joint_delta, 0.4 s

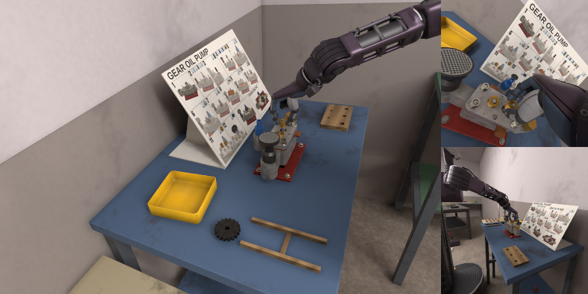R joints 76 83 -95 114 47 -49 60, 464 -359 119, 3 1 -100, 98 -17 3, 14, tips 12 25 104, 20 51 105, 4 54 105, -8 36 47, -18 35 43. Torso joints 738. Base. Camera 281 299 518, 41 -71 -57, -89 -44 -10

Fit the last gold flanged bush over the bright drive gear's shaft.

R485494495491481516513486t501511497i498493497m501494497r500500500l500500500 B500500500
